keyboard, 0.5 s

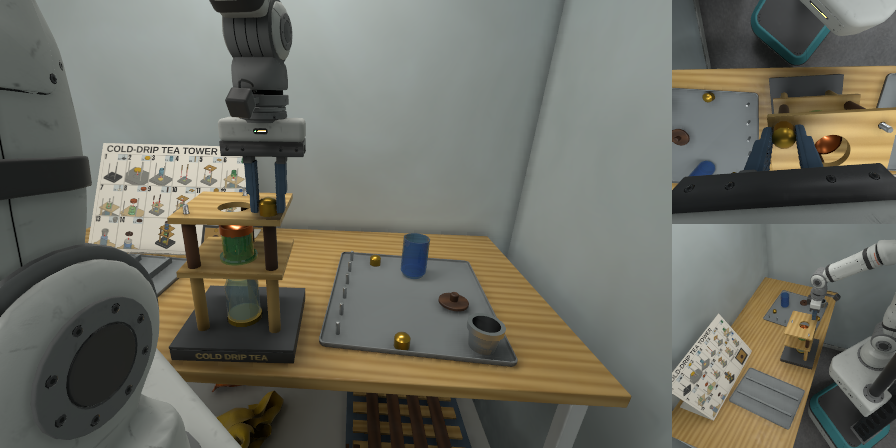R -98 157 480, 0 100 0, -100 0 -2, 27. Base. Camera 414, 1 37 93, 100 -2 0

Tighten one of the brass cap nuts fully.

> z15
